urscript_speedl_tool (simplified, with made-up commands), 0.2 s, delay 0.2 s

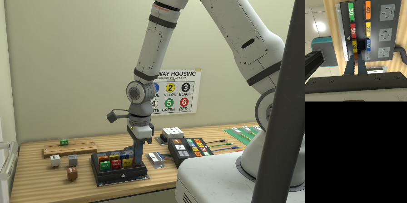R -19 428 758, 0 100 0, -36 0 93, 8. Base. Camera 488, 2 30 95, 100 -7 0

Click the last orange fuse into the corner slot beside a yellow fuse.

speedl(in_tool([0.000, 0.000, 0.017, 0.00, 0.00, 0.00]), a=5)
rq_move(255)
set_base([0.000, 0.000, 0.00])
